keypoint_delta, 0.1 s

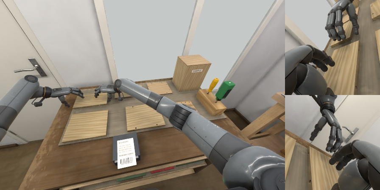R -268 498 506, -47 88 8, -87 -47 15, 64, tips 17 7 124, 27 88 125, 6 87 125, -16 86 121. L -447 500 482, 21 96 16, -73 27 -63, 85, tips 17 4 124, 28 -97 125, 6 -98 124, -17 -97 121. Base. Head -8 43. Camera 575, 0 68 73, 100 0 0

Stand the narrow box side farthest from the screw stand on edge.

R502507513482496504494492502t500499500i500498500m500499500r500499500 L494503520502499504488502506t500500500i500500500m500500500r500500500 B500500500
